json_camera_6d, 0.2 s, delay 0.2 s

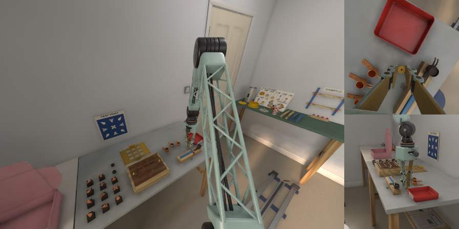R 160 273 1066, 0 88 48, 81 28 -52, 23. Camera 801, 0 -88 -48
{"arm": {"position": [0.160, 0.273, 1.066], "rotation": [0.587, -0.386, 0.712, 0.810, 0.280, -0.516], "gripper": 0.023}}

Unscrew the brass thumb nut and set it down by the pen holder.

{"arm": {"position": [0.160, 0.282, 1.070], "rotation": [0.596, -0.391, 0.701, 0.803, 0.292, -0.520], "gripper": 0.021}}
